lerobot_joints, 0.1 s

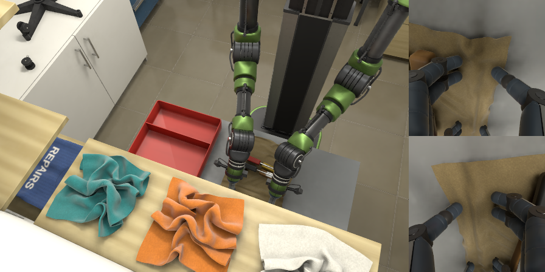R joints -17 6 76 -13 -44 -156, 545 -96 17, 0 3 -100, -100 0 0, 37, tips 0 -28 146, 12 26 146, -12 27 147. L joints -22 8 74 -18 -45 -149, 544 55 17, 0 -4 -100, 100 0 0, 38, tips 0 28 145, 12 -27 146, -12 -27 146. Torso joints 751. Base. Camera 951 33 1183, -42 -24 -88, -38 92 -8
{"right_j1.pos": -16.7, "right_j2.pos": 5.9, "right_j3.pos": 76.4, "right_j4.pos": -13.5, "right_j5.pos": -43.7, "right_j6.pos": -156.3, "right_grip.pos": 30, "right_thumb_x.pos": 0.0, "right_thumb_y.pos": -27.9, "right_thumb_z.pos": 145.6, "right_index_x.pos": 11.5, "right_index_y.pos": 26.5, "right_index_z.pos": 146.3, "right_middle_x.pos": -11.5, "right_middle_y.pos": 26.8, "right_middle_z.pos": 146.6, "left_j1.pos": -22.0, "left_j2.pos": 8.0, "left_j3.pos": 73.7, "left_j4.pos": -18.0, "left_j5.pos": -44.7, "left_j6.pos": -148.5, "left_grip.pos": 30, "left_thumb_x.pos": 0.0, "left_thumb_y.pos": 28.0, "left_thumb_z.pos": 145.4, "left_index_x.pos": 11.5, "left_index_y.pos": -26.9, "left_index_z.pos": 146.4, "left_middle_x.pos": -11.5, "left_middle_y.pos": -26.8, "left_middle_z.pos": 146.4, "t1.pos": 751.2, "forward.pos": 0.0, "left.pos": 0.0, "turn_left.pos": 0.0}

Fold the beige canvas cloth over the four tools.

{"right_j1.pos": -16.7, "right_j2.pos": 5.8, "right_j3.pos": 76.1, "right_j4.pos": -13.5, "right_j5.pos": -43.4, "right_j6.pos": -156.2, "right_grip.pos": 21, "right_thumb_x.pos": 0.0, "right_thumb_y.pos": -18.9, "right_thumb_z.pos": 143.6, "right_index_x.pos": 11.5, "right_index_y.pos": 20.5, "right_index_z.pos": 145.3, "right_middle_x.pos": -11.5, "right_middle_y.pos": 19.8, "right_middle_z.pos": 145.6, "left_j1.pos": -22.0, "left_j2.pos": 7.7, "left_j3.pos": 73.9, "left_j4.pos": -18.0, "left_j5.pos": -44.5, "left_j6.pos": -148.5, "left_grip.pos": 20, "left_thumb_x.pos": 0.0, "left_thumb_y.pos": 18.0, "left_thumb_z.pos": 142.4, "left_index_x.pos": 11.5, "left_index_y.pos": -19.9, "left_index_z.pos": 144.4, "left_middle_x.pos": -11.5, "left_middle_y.pos": -19.8, "left_middle_z.pos": 144.4, "t1.pos": 750.8, "forward.pos": 0.0, "left.pos": -0.1, "turn_left.pos": 0.0}
